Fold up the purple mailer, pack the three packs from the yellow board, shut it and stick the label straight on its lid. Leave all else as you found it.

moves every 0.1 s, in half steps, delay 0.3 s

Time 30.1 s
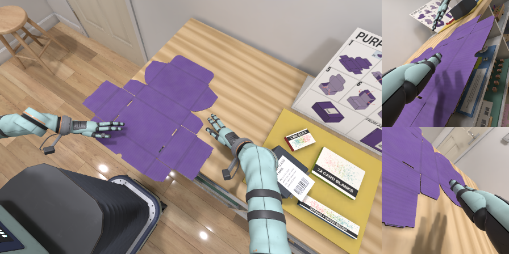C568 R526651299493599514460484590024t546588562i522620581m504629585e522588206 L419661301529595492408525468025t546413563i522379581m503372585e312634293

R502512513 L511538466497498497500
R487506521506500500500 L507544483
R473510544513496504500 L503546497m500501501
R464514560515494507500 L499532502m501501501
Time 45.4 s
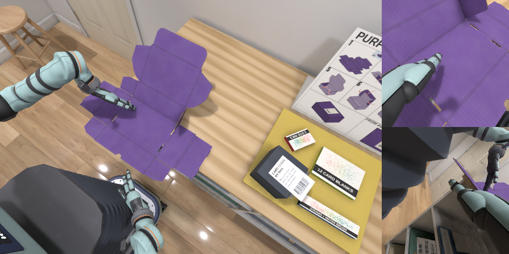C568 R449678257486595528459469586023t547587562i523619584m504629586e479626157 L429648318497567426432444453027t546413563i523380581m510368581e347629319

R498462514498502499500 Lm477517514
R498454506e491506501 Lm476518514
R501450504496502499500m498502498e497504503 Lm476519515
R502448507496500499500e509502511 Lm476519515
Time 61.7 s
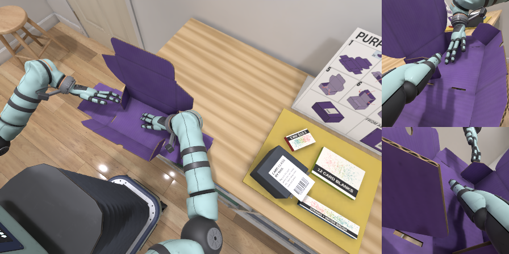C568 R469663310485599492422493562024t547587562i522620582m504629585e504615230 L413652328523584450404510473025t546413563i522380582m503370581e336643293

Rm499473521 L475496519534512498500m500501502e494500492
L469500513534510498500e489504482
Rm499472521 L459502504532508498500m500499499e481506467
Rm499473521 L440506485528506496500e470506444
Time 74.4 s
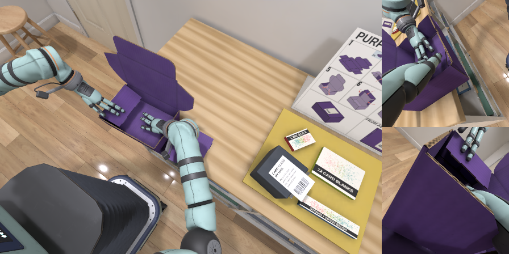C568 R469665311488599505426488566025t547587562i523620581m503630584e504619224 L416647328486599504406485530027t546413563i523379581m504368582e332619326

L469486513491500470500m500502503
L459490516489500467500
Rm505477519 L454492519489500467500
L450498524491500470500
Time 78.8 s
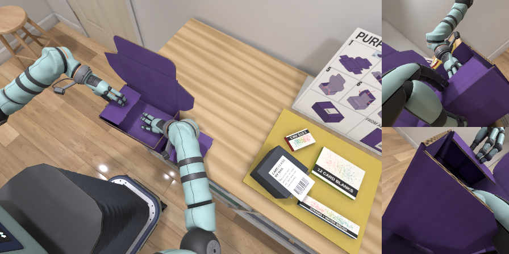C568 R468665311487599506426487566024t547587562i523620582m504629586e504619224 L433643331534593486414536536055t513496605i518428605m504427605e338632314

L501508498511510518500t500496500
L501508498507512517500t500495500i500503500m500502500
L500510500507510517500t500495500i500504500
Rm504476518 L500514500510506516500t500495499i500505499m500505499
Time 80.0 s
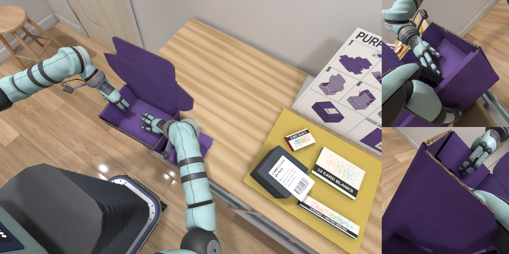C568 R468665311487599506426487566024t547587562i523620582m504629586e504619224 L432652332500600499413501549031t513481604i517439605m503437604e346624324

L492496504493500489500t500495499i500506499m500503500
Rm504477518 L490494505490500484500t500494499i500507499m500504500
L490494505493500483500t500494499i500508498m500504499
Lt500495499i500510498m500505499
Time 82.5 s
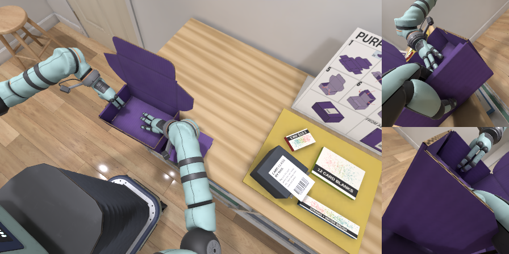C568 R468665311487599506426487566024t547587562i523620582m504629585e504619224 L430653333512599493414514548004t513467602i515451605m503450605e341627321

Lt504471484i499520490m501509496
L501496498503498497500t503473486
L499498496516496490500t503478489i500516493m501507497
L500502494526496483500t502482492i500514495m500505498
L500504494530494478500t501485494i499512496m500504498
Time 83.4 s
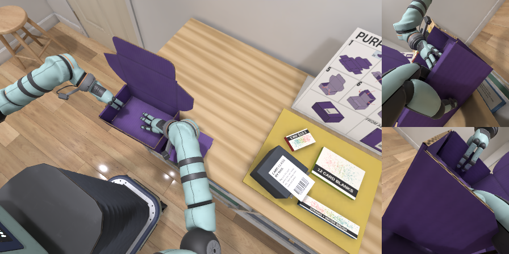C568 R468665311487599506426487566024t547587562i523620582m504629586e504619224 L430653333524597510414516548004t514468603i519452605m503451605e336632314

L501516498t502489496i499507497
L502518501
L502520501m501503499
Lt503490497i500509497m501505498
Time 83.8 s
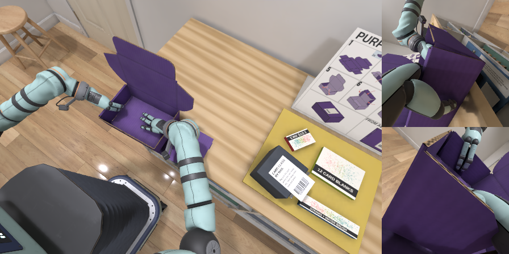C568 R468665311487599505426487566024t547587562i523620582m503629586e504619224 L430654332535590528414518548005t512468603i518452605m503450605e333637303

hold
Li500508497
L502516501502500501500t503490497
hold
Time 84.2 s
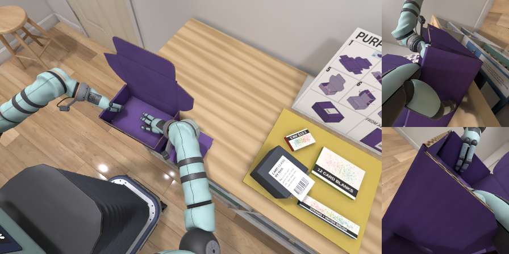C568 R468665311487599505426487566024t547587562i523620582m503629586e504619224 L430655332535589528414518548005t511468603i517452605m504450605e333637303

hold
R502512494 L500508500t503486495i500510496m500505498
R500510494m505475518 L500500500t505476488i499517492m500509496
R499508491492500493500m505475518 L501500503502504501500t506469482i499522488m500512494
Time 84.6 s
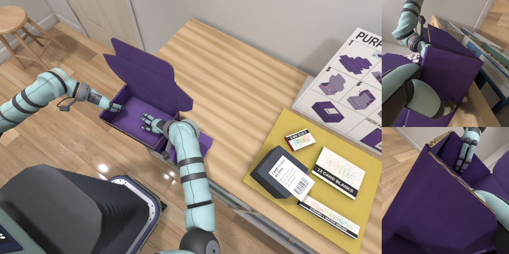C568 R468665311487599505426486566024t547587562i523620582m503629585e503619224 L430655332535589528414519548005t511469603i517453605m504451605e333638303

R494510486494504494500 L501500504502506501500t506469482i498522488
R493512483494508494500 L499500504502508501500i497523488
R491512482492508493500 L500500506500512500500
R493512483491506495500 L499500508500510500500m501512494
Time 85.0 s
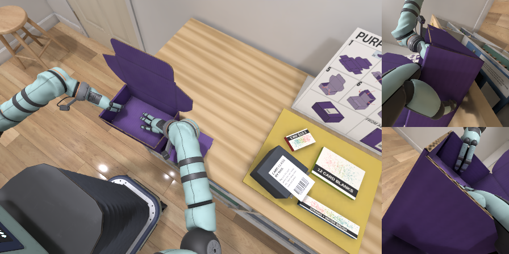C568 R468665311487599505427487567024t547587562i523620582m504628587e504619223 L430655333535589528415518549003t512468603i519453605m504451605e333637304

R492514485493506496500 L500500506502508501500
R495518488
R499522491 L499500504500502500500
Rm506478516
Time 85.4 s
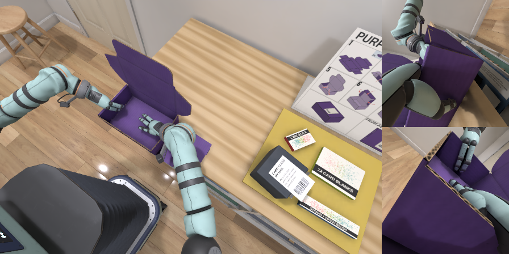C568 R466664309487599506432487573023t547587562i523620582m503627588e504620220 L430655333537589525419518555003t512467603i518452605m504451605e333636307

hold
Rm506478516
Rm506479516
L500498500
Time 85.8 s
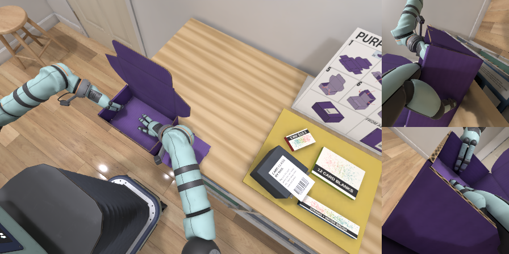C568 R466664308487599507434487574023t547587562i523620582m503627587e504620219 L430655333537589525420518557003t512467603i518452605m505451605e333635307

hold
Rm506480516
hold
Rm506480516 L500498500t504470483i498524486
Rm506481516
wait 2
Rm505481516 Lt504471484i498522488
Rm505482515 Lt501485494i499511495m499506497
Lt500501500i499500500m500499500
Li500499500
Lt500501500i500499500m501498500
Rm505483515 Lt500501500i500498500m501498500
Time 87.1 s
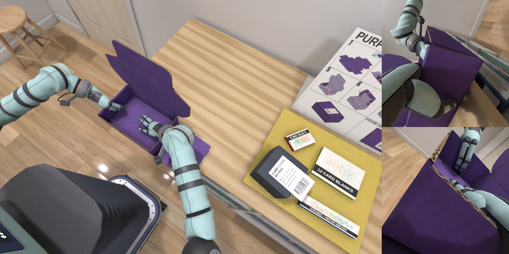C568 R466665308488599506434487574024t547587562i523620582m504629586e504620219 L430654333537589525420518557004t512468603i518452605m504451605e333635307

Lt500503500i500497500m500497500
Rm505483514 Lt500508501i500493500m499494500
Li500493500
Li500496500m499497500
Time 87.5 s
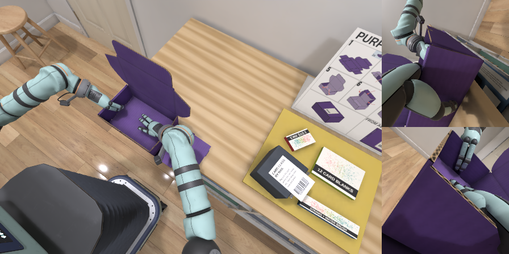C568 R466665308488599506434487574024t547587562i523620582m504629586e504620219 L430654333537589525420518557009t512470603i518449605m505448605e333635307

Lt501502500
L499490502496500501500
L499476504491500503500
L501470503483502507500
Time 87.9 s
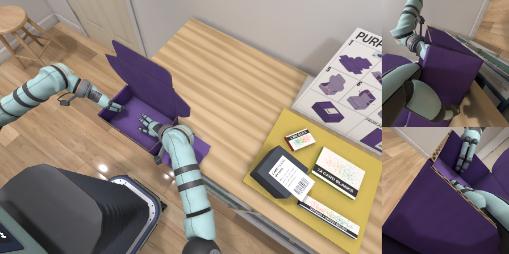C568 R466665308488599506434487574024t547587562i523620582m504629586e504620219 L430654333537589525420518557022t512477604i518443605m504443605e333635307

L504472501475502511500
L504474501470502514500
Rm505483514 L502476501468504515500
L502472501469502513500
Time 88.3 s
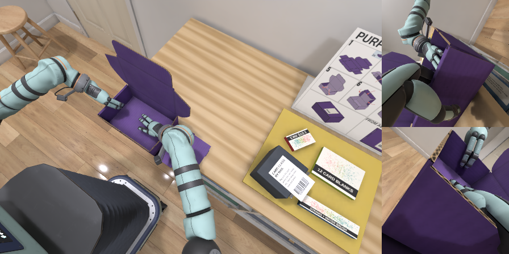C568 R466665308488599506434487574024t547587562i523620582m504629586e504620219 L430650334534593516419520556022t513478604i518443605m504443605e334632312

L501464503472500508500i500501500
L493448508479494502500t500496501i500505500m499505500
L484432516485486493500i500505500e484484510
L471436533490482486500t500496500i500505500m500505500
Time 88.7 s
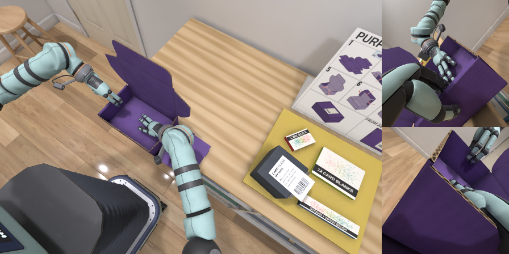C568 R466665308488599506434487574024t547587562i523620582m504628586e504620219 L430644333524597493418524552022t513478604i518443605m504443605e337625322

L453452554492478485500t500494500i500506500m500505500
L447464569494476486500t500494500i500506500m500505500
L451470575494478486500i500506500m500505500
Rm505484513 L475478578495482490500t500495500i500506500m500505500
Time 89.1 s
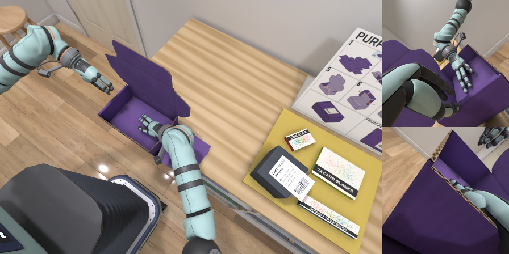C568 R466665308488599506434487574024t547587562i523620582m504628586e504620219 L426631339531594485415535539013t513474605i518448606m503448605e334621325

L510486581497486495500t500494500i500505500m500505500
L540492573501492498500m500503500
Rm504483514 L558496556503496499500t501489496i499509497m500504498
L568500524502496501500t502478490i498515493m501508496
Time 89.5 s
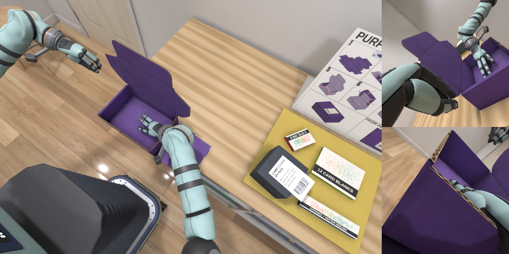C568 R466665308488599506434487574024t547587562i523620582m504628586e504620219 L418625356542590487413544524001t513468605i518455606m503454606e327618324

L579502483t502481491i498514494e560510502
R498520493 L555500459t502484493i498512495m500505498
L507496452t501497499i498503499m499501500
Rm504483515 L476496450t500501500i498500500m499499501
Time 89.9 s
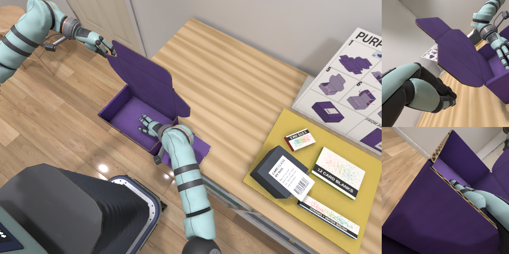C568 R466665308488599506434488574024t547587562i523620582m504628586e504620219 L431625365543590488413544521000t512462604i519459605m504459604e340615330

L465498451
L469502452500498500500
Rm503483515 L476506450500496500500t502490496i500507497m501503498
L486504445498492499500t504476488i498516492m501508496
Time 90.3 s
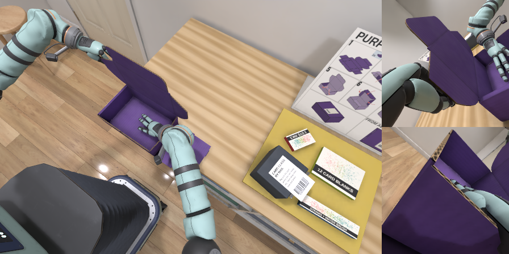C568 R466665308488599506434487574024t547587562i523620582m504629585e504620219 L432625355543590489413544521000t511464604i518458605m503458605e339619328

L501502444498488499500t506465478i497523486m501512493
Rm500483515 L519496447500486500500e500522479
Rm498483515 L534492452500488500500t507470481e519520487
L531492468500492500500t507471480e521514494
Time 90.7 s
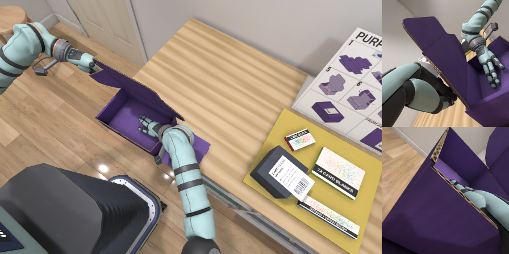C568 R466665308487599506433487573024t547587562i523620582m510629585e504620219 L428626344543590492412544516000t511460602i518462604m503458605e330623322

Rm497483515 L521494481t505474483i499515491m500509494
Rm496484515 L501500504499504502500t503483490i500509495m499505496
L475504532499510502500t502488493i501506498m499504498
Rm495485514 L467504552502514501500t501496497i502502500m498502499
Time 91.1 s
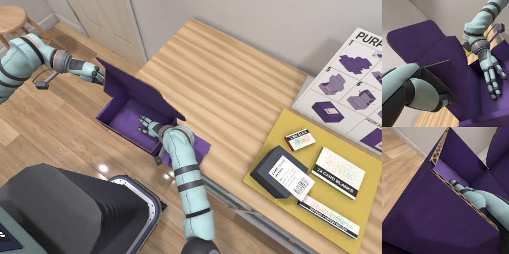C568 R466665308487599507433486573024t547587562i523620582m509628587e504620219 L432625336545589495411545509000t511459602i517463603m504459605e331627318

Rm495485514 L472502562500514500500t501503500i503497501m500499501
Rm494483514 L468502530501502504500t499504501
L453506470501482509500e446504470
Rm493484514 L466510430501472515500e448512460
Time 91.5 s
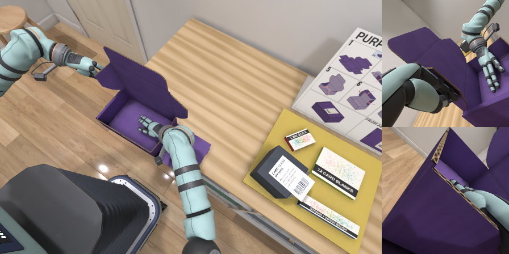C568 R466665308487599506433487573024t547587562i523620582m508629586e504620219 L427626343544590492412544516000t511458601i520463604m502458605e329624320

Rm493485513 L497512417500470519500t500501500i501497501m501500500e482512477
Rm493485513 L536516425500472521500e530516499
Rm492485513 L569518440499476523500e577522516
Rm492485513 L585524456498478520500
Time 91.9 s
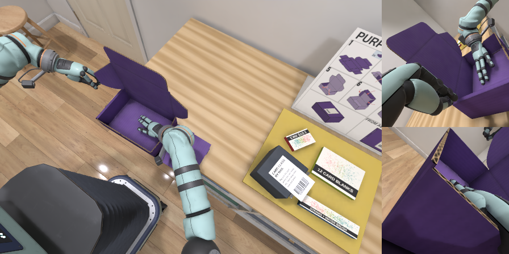C568 R466665308487599506432487572024t547587562i523620582m507628586e504620219 L420628336536593498407536504000t510461602i519462604m502457606e321623317

Rm491485513 L587536471496482518500t499501500
L570556484498488514500i501497501
Rm491485513 L544578495499492510500
Rm491485513 L521584498498494506500m500501500
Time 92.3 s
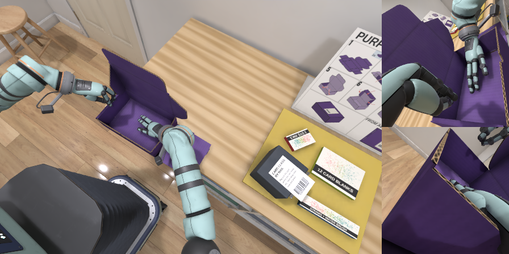C568 R466665308487599506432487572024t547587562i523620582m506628586e504620219 L435634324521598502403521486000t510461601i519461604m503457606e335628318

Rm490485513 L508576501499496502500
L502556501
L499532502500500500500i501498501
L499516502t499501500
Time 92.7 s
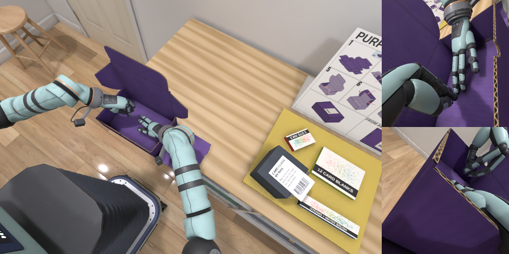C568 R466665307487599506432487572024t547587562i523620582m505629586e504620219 L443650323514599502403514480000t510461601i520461605m502457606e345633314

Rm490485513 L497514501
L497516501
Lt499501500
hold
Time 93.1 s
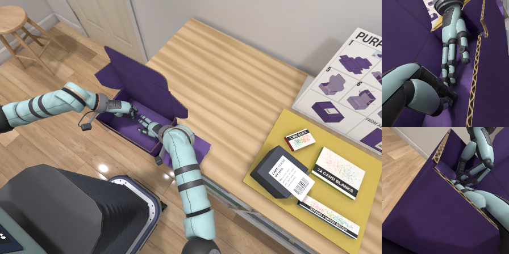C568 R466665307487599506432487572024t547587562i523620582m504629586e504620219 L444656323514599503403515479000t510461601i520460605m503458605e345635311

hold
R509496499488498498500 Lt499501500
R518472495483490501500 Lm500499501
R525454493487490502500
R526444485493494502500m496490507 Lt499501500m499499502
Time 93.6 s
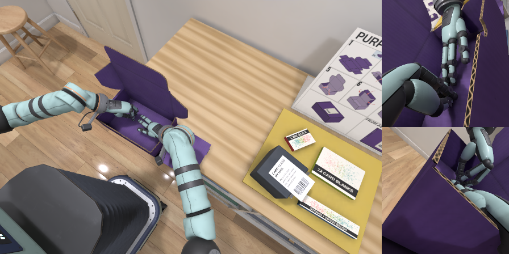C568 R466665307487599505431487571024t547587562i523620582m503629586e504620220 L444657323515599503403515479000t511461601i520460605m503458604e345635311

R524432472506504502500m503503498
R523424461519512500500m506510492 Lt499501500m499498502
R522422459523518499500m507511491
R518418464521522500500m506508493
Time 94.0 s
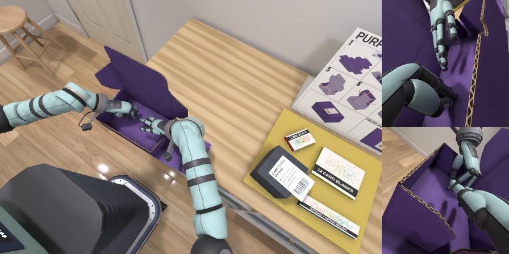C568 R471654304484599499427489567017t547587562i523620582m494614599e509613221 L444657323515599503403515480000t511462601i520460605m503459604e344635311

R508410475518526504500m504506494
R499404485515528507500 Li500499500
R495402490512530508500m501503497e514470471
R494402494510530507500e512470481 Lt500501500
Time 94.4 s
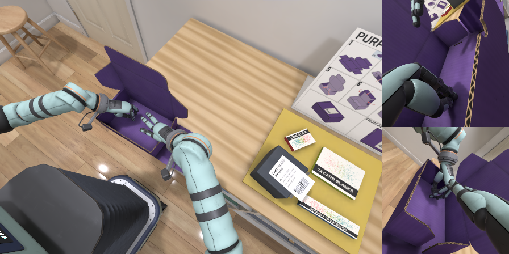C568 R476636296486597517438478575022t547587562i523620582m502625589e515607205 L444657323515599503403515479000t510462601i520460605m502459604e344635311

R492404504510528507500e513468498
R493404515510526507500e512470516
R492406527511524506500
R490414537511522504500
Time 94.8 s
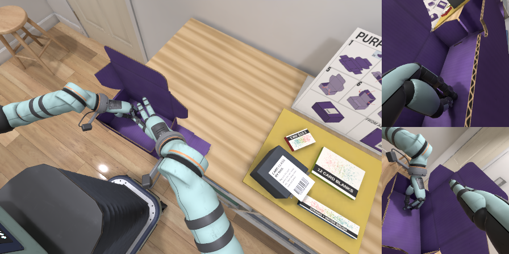C568 R475615295486595529457468584024t547588562i523620582m503629586e519600198 L444657323515599503403515479000t511462601i520460605m502459604e344635311

R491452549
R493494561502504501500
R493516561 Lt499501500i499501500
R494522551
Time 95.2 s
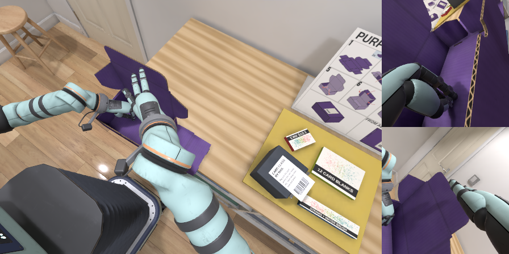C568 R473596302489591539473460587024t547588562i523620582m503629586e521593205 L444657323515599503403515479000t511462601i520460605m502459604e344635311

R489530522502500501500
R480534490504500501500
R472530464508500502500
R467528452508500502500
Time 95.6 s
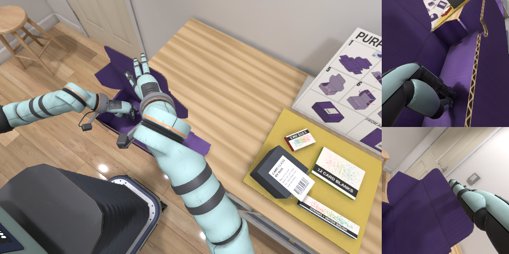C568 R472600313489591539474459588024t547588562i523620582m503629586e519596217 L444657323515599503403515480000t510463601i519460605m502459604e344635310

R467536452504500501500i499499501m501496504
R472544457m501494507e483540461
R478552464487500496500e489524475
R486558470475500494500i498497504m500490513e500502494
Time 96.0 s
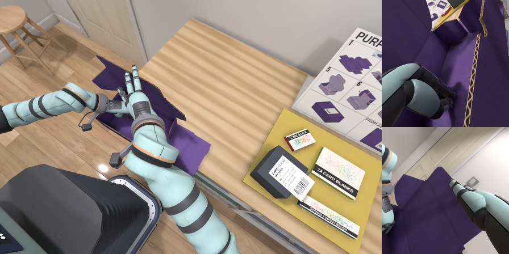C568 R466606305487588545475453585028t547588562i523623579m503634579e517604211 L444657323515599503403515479000t510463600i519460605m502458604e344635310

R497564489467500492500i498495507m500488516e506492513
R508560507467500492500i498495506m499489514
R517554524477500495500i497496505m500490513
R522546530i499499501m500491511
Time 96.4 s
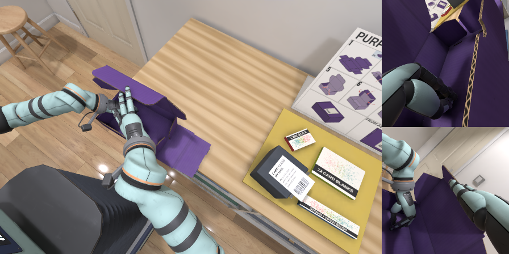C568 R462615297489591539474459587028t547588562i524623578m504634579e514609204 L444657323515599503403515479000t510463600i519460605m502458604e344635311

R519526487496498499500i500501499m499492508
R517510440502496501500m499490509
R540516433504500501500i501501499m498497503
R568528446502504501500m499505495
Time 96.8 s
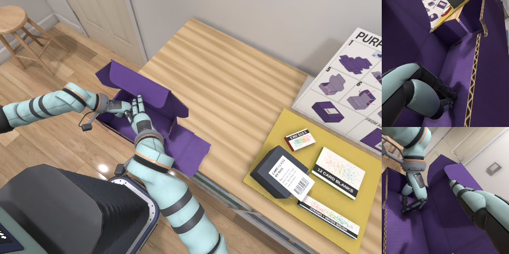C568 R466626300491595529472470591023t547588562i521619583m505628587e514610207 L444657323515599503403515480000t510463601i519460605m502459604e345635311

R584534455502506501500m500507493
R584534466502508501500m500505494 Li499501499
R579532496502512501500
R569526526500514500500e498510508
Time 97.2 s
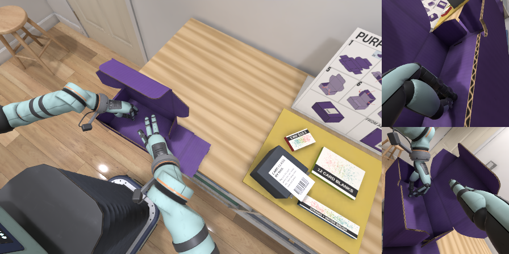C568 R477631287491594532473467590022t547588562i522620581m503625590e515605187 L444657323515599503403515479000t510463601i519460605m502459604e344635311

R554518549500510500500e501524536
R539508561500506500500 Li500502500
R524500562
R512498554
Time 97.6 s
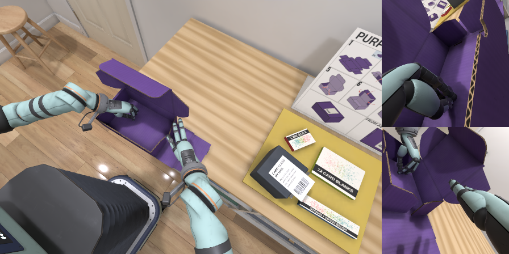C568 R494638288493594534481465592024t547588562i522620582m503628586e515600180 L444657323515599503403515479000t510463601i519460604m502459604e344635311

R505496531
R497496503m500502499
R485496462501498498500
R474498424501496498500m499502498
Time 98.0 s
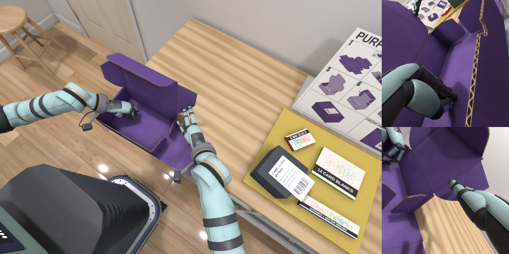C568 R500639300493594534483465592023t547588562i522620582m504627587e516604191 L444657323515599503403515479000t510463601i519461605m502459604e345635311

R472504411498490499500m499500500
R475508414497482501500
R481514421497474501500m500500499e501436446
R488520427498470499500e495454456
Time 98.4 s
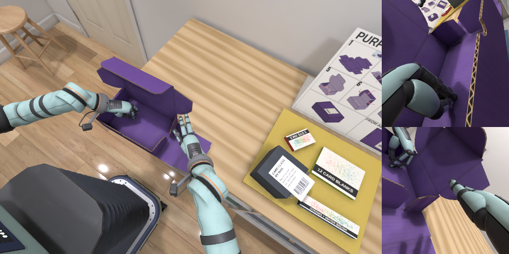C568 R496639289493594534480465592024t547588562i522620582m504629586e516601183 L444657323515599503403515479000t510463601i519461605m502459604e344635311

R493524429500470500500m500500499
R495528429499474502500m500499500
R499534424497488501500m500503496
R505542420496502499500
